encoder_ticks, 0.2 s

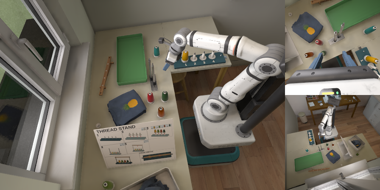R joints 40 -20 123 8 57 -22, 344 -199 1077, 34 -12 -93, -35 -94 0, 66. Torso joints 374. Base. Camera 439 497 1907, 6 -52 -85, -99 7 -11
2498,1825,3445,2142,2700,1792,66,374,0,0,2048

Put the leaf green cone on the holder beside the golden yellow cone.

2379,1836,3437,2132,2689,1834,66,374,0,0,2048
